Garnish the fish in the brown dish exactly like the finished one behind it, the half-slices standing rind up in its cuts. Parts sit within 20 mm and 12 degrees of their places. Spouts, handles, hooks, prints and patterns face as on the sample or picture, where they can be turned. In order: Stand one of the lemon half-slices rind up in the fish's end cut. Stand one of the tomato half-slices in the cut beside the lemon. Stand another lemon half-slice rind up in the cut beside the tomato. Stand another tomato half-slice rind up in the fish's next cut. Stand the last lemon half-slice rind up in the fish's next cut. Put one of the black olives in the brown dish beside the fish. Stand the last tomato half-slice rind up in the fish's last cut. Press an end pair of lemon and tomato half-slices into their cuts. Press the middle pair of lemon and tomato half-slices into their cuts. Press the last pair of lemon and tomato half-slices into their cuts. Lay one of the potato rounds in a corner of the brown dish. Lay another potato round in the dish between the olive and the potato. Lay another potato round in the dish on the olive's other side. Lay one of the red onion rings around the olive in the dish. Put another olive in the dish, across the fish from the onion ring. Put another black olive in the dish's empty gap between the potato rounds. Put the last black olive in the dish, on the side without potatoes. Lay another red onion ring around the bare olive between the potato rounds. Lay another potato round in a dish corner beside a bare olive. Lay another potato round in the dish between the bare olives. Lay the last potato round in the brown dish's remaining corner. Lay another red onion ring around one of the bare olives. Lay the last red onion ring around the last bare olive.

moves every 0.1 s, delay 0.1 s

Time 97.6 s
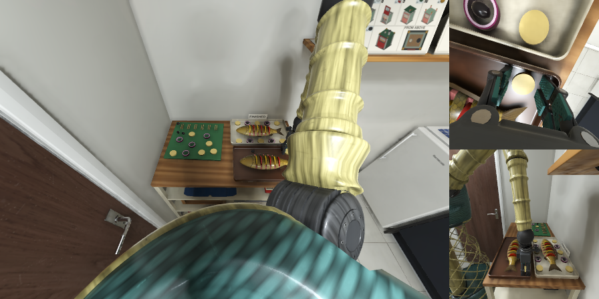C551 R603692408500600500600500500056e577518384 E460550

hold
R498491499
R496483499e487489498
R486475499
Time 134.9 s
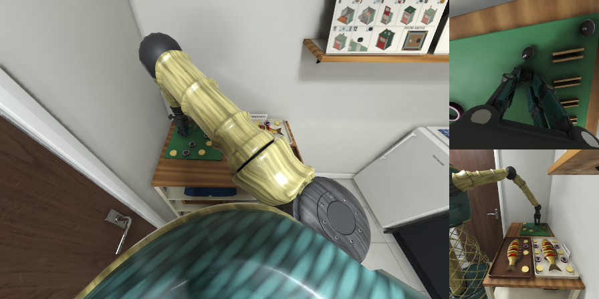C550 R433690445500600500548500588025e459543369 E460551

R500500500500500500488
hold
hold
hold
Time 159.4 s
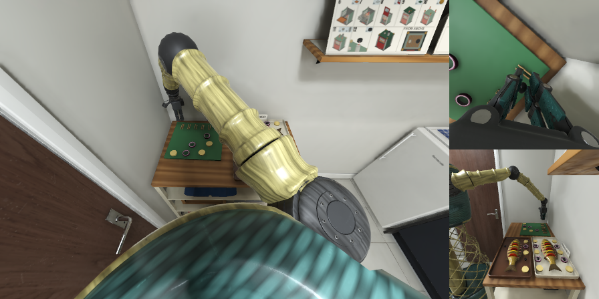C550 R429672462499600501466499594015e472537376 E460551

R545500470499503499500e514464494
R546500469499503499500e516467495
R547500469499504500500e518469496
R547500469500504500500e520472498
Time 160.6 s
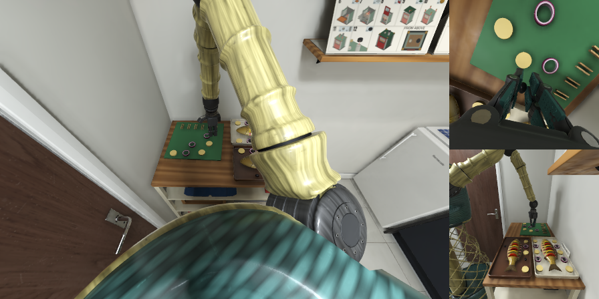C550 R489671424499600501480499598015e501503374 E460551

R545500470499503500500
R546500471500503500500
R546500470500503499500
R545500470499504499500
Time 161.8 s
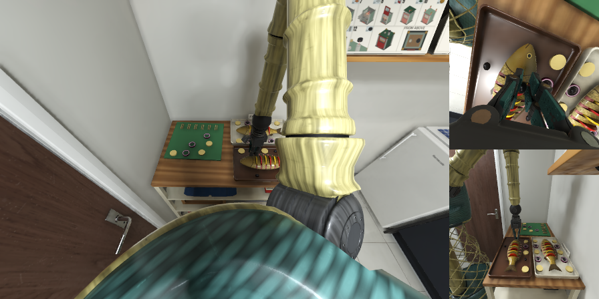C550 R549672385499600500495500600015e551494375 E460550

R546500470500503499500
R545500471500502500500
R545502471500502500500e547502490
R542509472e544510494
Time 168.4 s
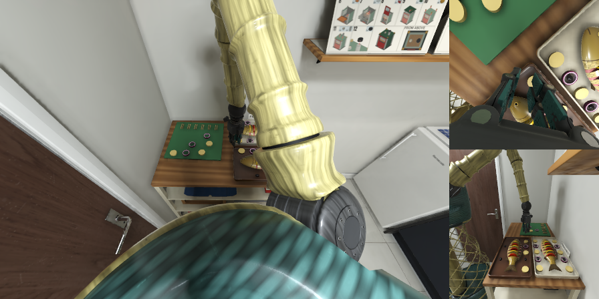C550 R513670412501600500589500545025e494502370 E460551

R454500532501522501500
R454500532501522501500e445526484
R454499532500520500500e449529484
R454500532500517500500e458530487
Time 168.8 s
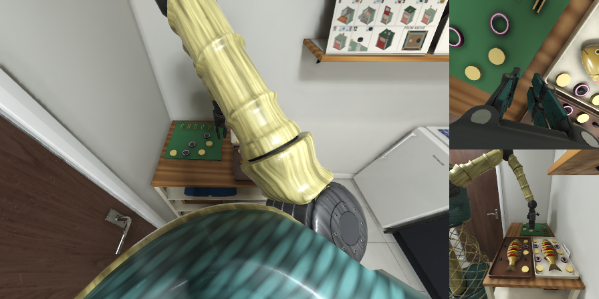C550 R493671426500600500599500513025e470514363 E460550

R456505531501511500500e469529492
R460511528501504501500e478530498
R472517521
R484521513
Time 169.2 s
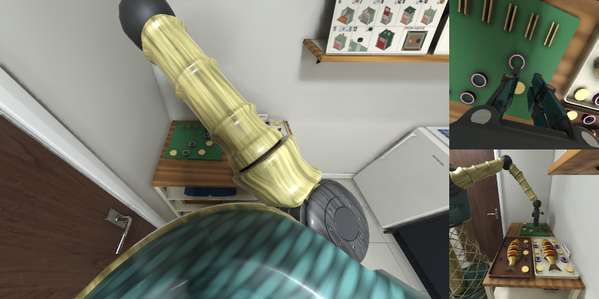C550 R474674439500600499600500500025e459527361 E460551

R494518505
R500511501
R501505500
hold
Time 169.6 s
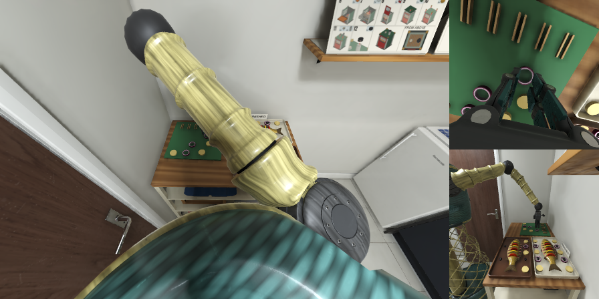C551 R471680441500600500600500500025e459531364 E460550

hold
R500500500
hold
R500500499
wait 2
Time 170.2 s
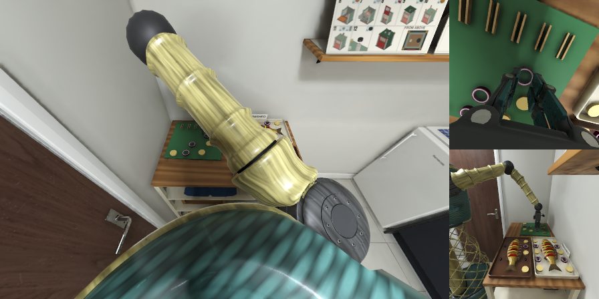C550 R471681441500600500600500500025e459531364 E460551

R500503500500500500531
R500507500
R501511499
R501514499
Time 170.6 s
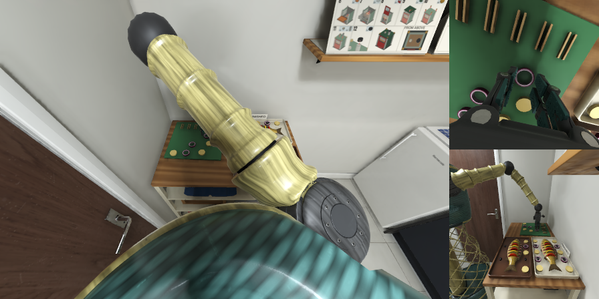C550 R472684441500600500600500500057e459533365 E460551

R501514499
R500513499
R500509500
R500506500
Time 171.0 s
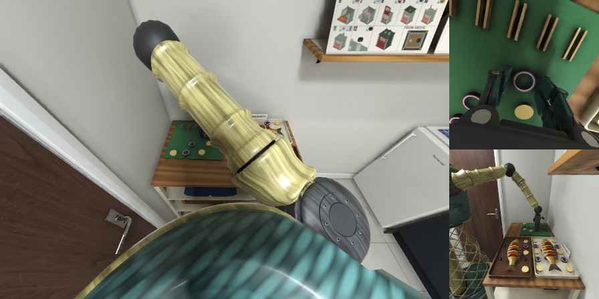C550 R472689441500600500600500500056e460537367 E460551

hold
hold
hold
R500500499500500500482
hold
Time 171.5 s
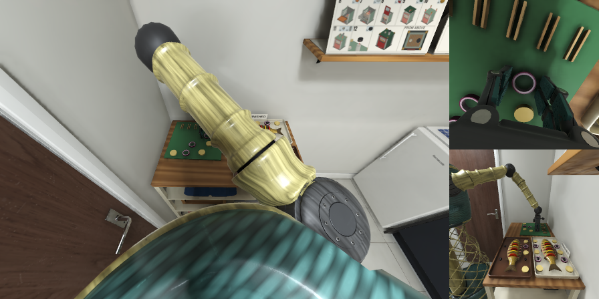C550 R472690441500600500600500500056e460537367 E460551

hold
hold
hold
hold
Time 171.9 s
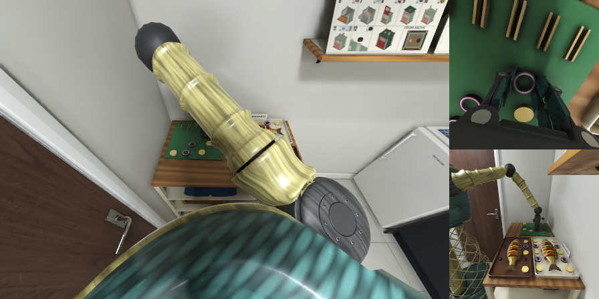C550 R472690441500600500600500500040e460537367 E460551

R500499500500500500497
hold
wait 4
R500493499e496497496
R503486499
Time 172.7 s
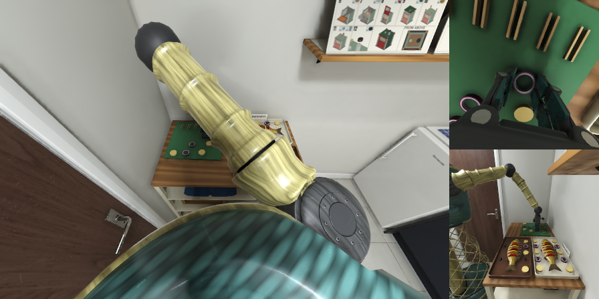C550 R472690441500600500600500500040e459537367 E460551

R514479495
R529477491
R542480488
R549487486e526476508
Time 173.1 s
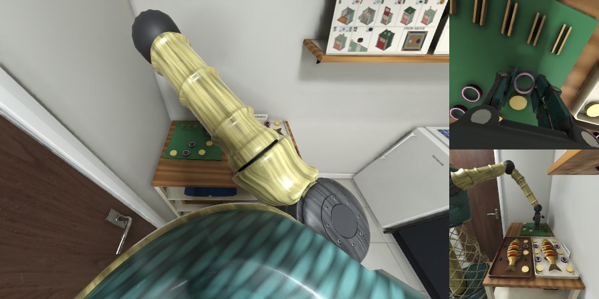C550 R480681439500600500600500500040e466526367 E460551

R551493485e529480511
R551495485
R551496484
R552497484500500499500
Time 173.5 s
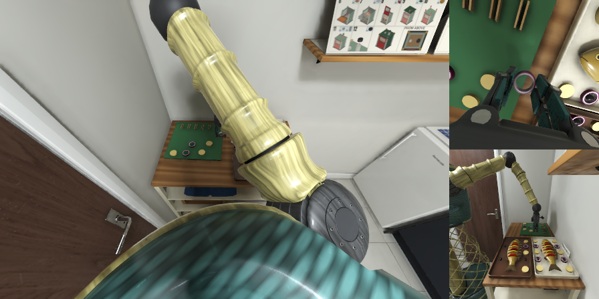C550 R503678432499600500600501500040e481517373 E460550

R553499484
R552500485e540489513
R551500485
R552499484
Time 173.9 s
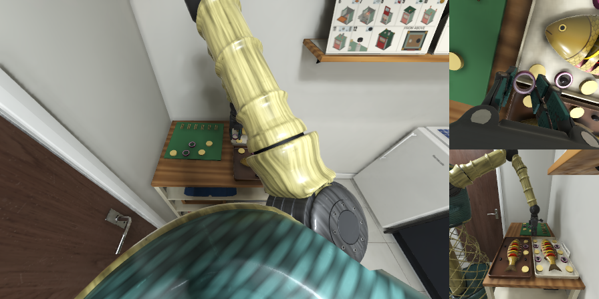C550 R525678426499600500600501500040e500512379 E460551

R552499484
R552500484
R552501484e546495507
R551501485e545497506
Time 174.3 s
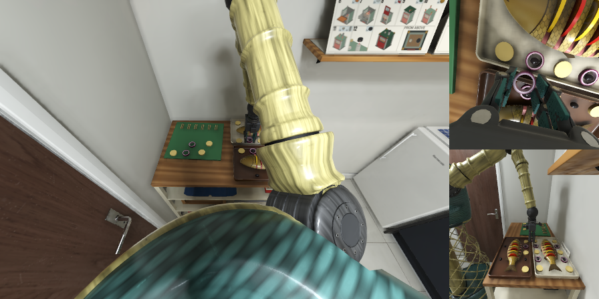C550 R547678419499600500600501500040e523508383 E460551

R551502484e547498504
R551502484e549499503
R550504484e548500501
R547506486e546503500
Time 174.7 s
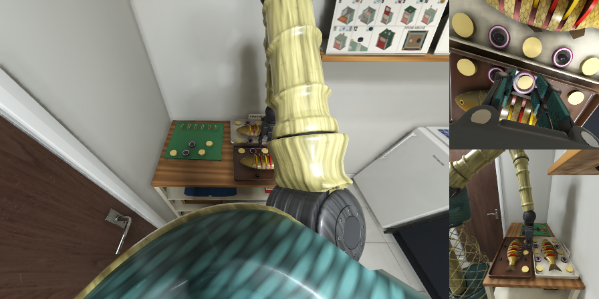C550 R570679413499600500600501500040e544507385 E460551

R537508488e537506501
R526508492e527506501
R513507496e515507502
R505506498e507506502
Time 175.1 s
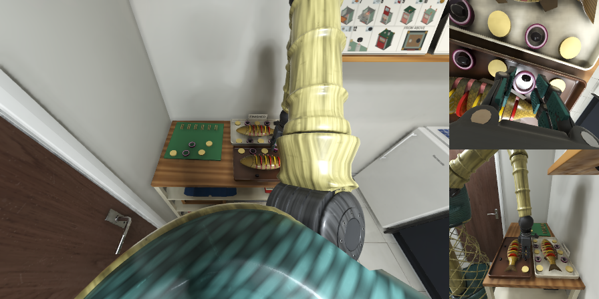C551 R584683408499600500600501500040e558510385 E460550

R501503499e502504502
R500502499e500502501
Re500501501
hold
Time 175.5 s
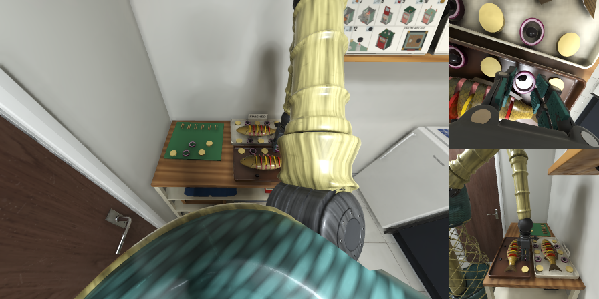C550 R585684408500600500600500500040e558511386 E460551

hold
hold
R496502500
R494506501
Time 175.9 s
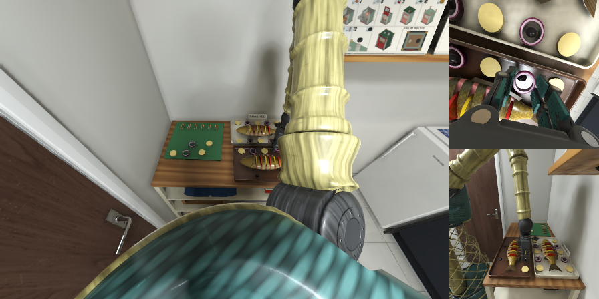C550 R585684408500600500600500500040e558511386 E460551

R495511501
R498515500
R500513499
R500508499
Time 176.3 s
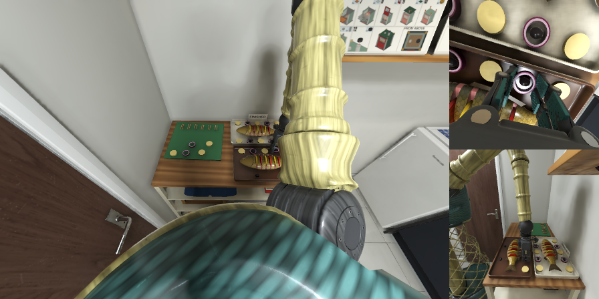C551 R584690408500600500600500500040e560516388 E460551

hold
R499500499
hold
hold
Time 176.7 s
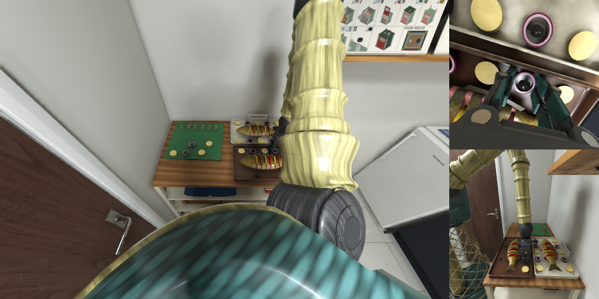C550 R583691408500600500600500500040e561517388 E460551

R500499500500501500516
hold
hold
hold
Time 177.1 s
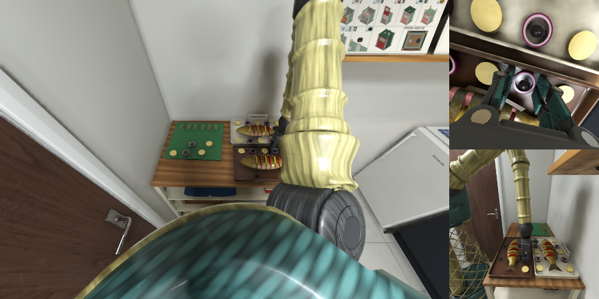C551 R583691408500600500600500499056e561517388 E460550

hold
hold
R500493500
R498485500
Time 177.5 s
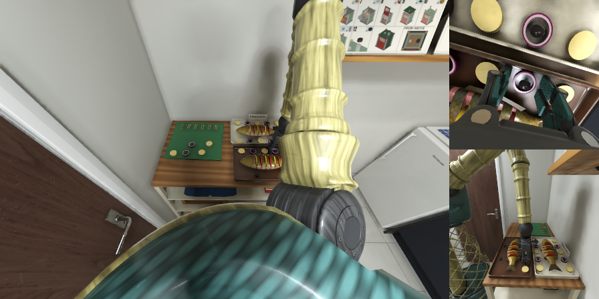C551 R584690408500600500600500499056e560516388 E460551

R484479501
R469478502
R455483505
R448490506
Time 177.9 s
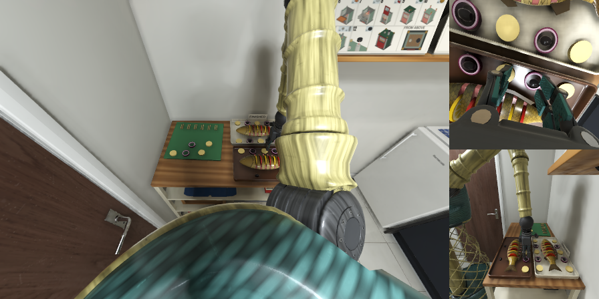C551 R572682410500600500600500499056e547509385 E460550

R445496506
R446498507
R447499508
R446500508
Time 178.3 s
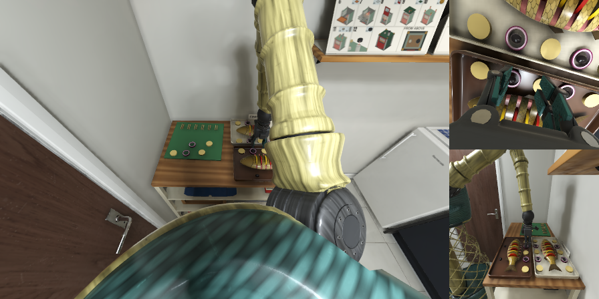C551 R549681413500600500600500499056e525509384 E460551

R445499507500499500500e446505491
R445499506e444506489
R445499507e447506487
R446499508e450507485
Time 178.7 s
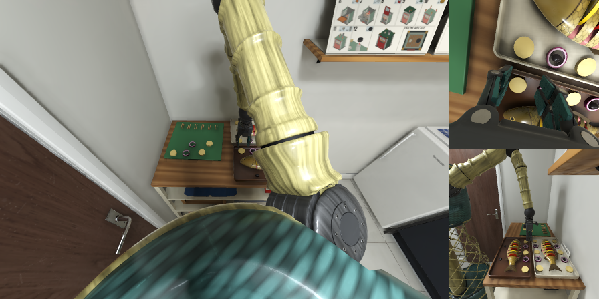C550 R525681416501600500600499500056e501511380 E460550

R447499507500500501500e451508483
R445499507
R445500507
R446500507
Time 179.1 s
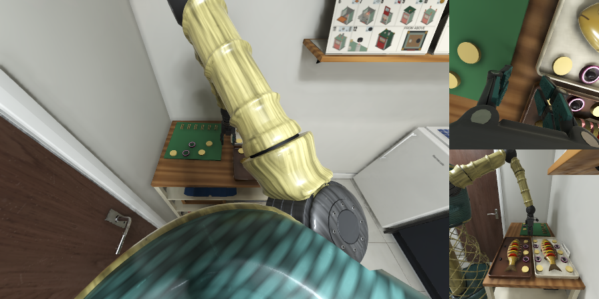C550 R502681420500600500600500500056e480515371 E460550

R448501507
R451503507e462515480
R460505506e470515484
R471507504e481513491
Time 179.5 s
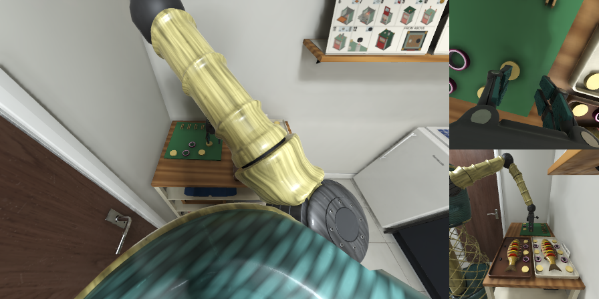C550 R481683422501600500600499500056e463522362 E460550

R484507502
R494506501
R498504501
hold
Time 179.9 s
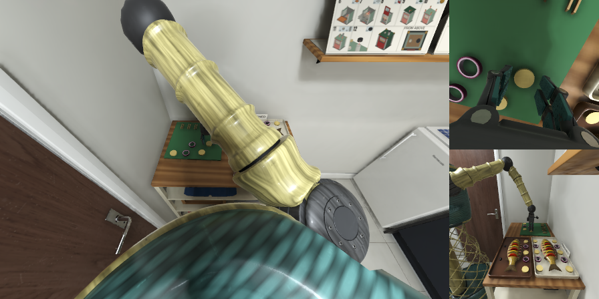C550 R477685423500600500600500500056e460525362 E460550

R500500499
hold
hold
hold
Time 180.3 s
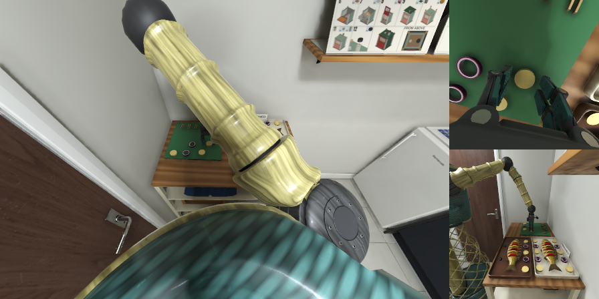C550 R477685423500600500600500500056e461525362 E460551

hold
R500503500
R501506500
R501508500
R500509500
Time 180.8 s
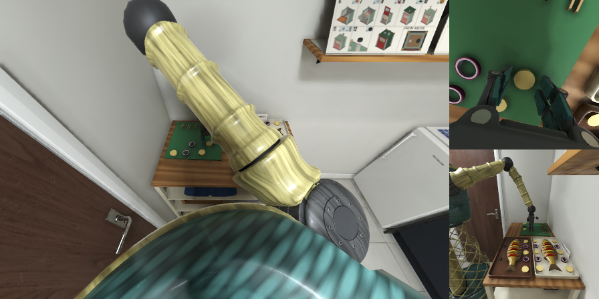C550 R477687423500600500600500500056e461526363 E460551

R500508500
R500505500
R500502500
hold
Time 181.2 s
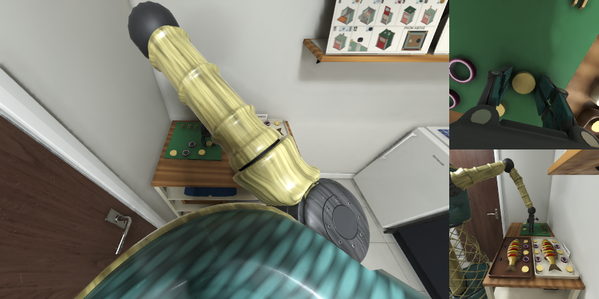C550 R477690423500600500600500500056e461528365 E460551

hold
R500499499500500500483
hold
hold
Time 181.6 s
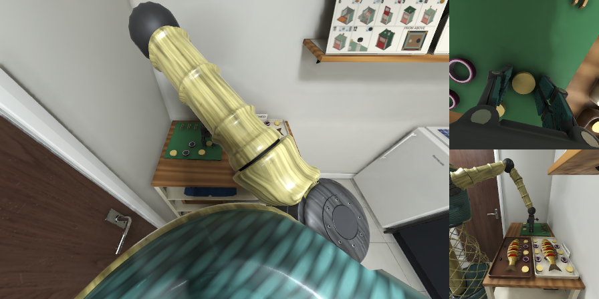C550 R477690423500600500600500500048e462528365 E460551

R500500500
hold
hold
R500492500
R501484499
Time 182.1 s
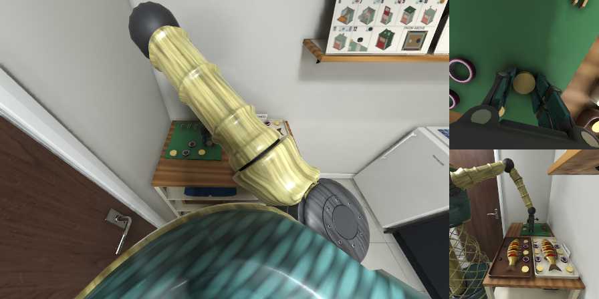C550 R477690423500600500600500500040e462527364 E460551

R509472495e503477490
R520465489e509469489
R532467484e520464495
R543475479e530466502
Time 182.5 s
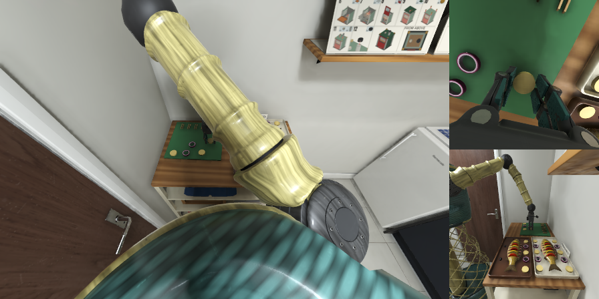C550 R483678420500600500600500500040e467514361 E460551

R548483478e537470508
R550488477e541474511
R550492476e545478513
R550495475
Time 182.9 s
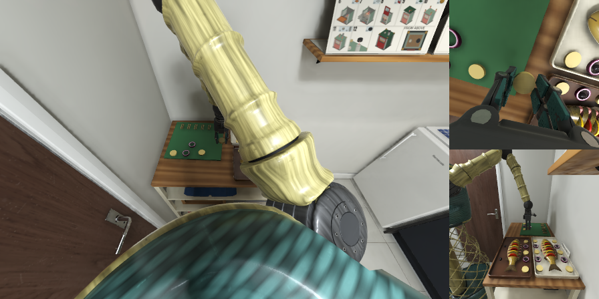C551 R501671412499600500600501500040e479505364 E460551

R551497475
R551499475
R551500475
R551500475
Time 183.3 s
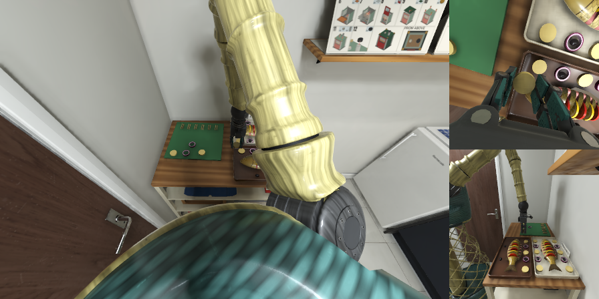C550 R525670400499600500600501500040e514495373 E460551

R551499475
R551499475
R550500476
R550500476
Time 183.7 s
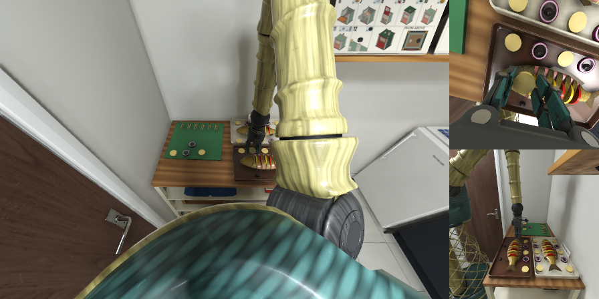C550 R547670390499600500600501500040e545492374 E460551

R550500476
R551501475
R550502475
R551503476
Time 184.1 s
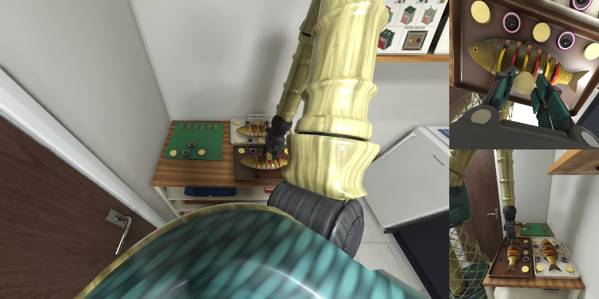C550 R569670379499600500600501500040e573492369 E460550

R551505476
R550508476
R548513477
R544517479e547517486
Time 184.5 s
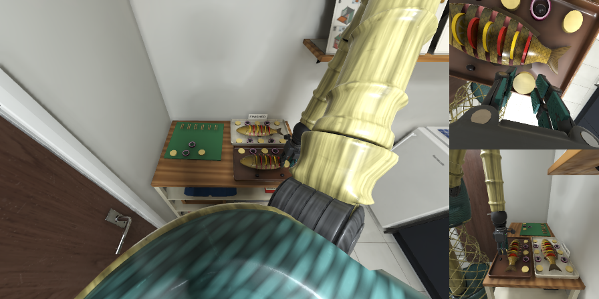C550 R588673370499600500600501500040e591495364 E460551

R533520484e539521491
R521521491e529522497
R510516496e517517501
R503510499e508511502
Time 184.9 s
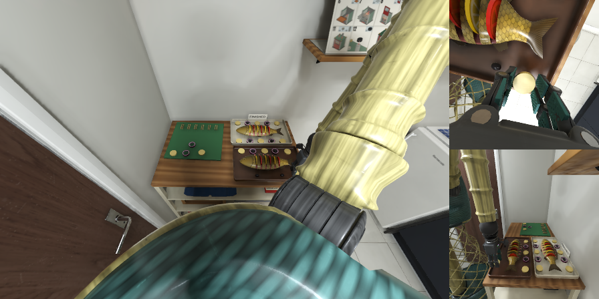C550 R603682363499600500600501500040e610505359 E460551

R500504500e503506502
R499502499500500499500e501503501
hold
hold
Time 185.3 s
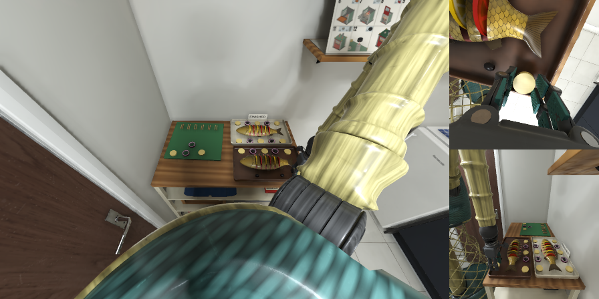C551 R603684363500600500600500500040e611507359 E460550

hold
hold
hold
hold
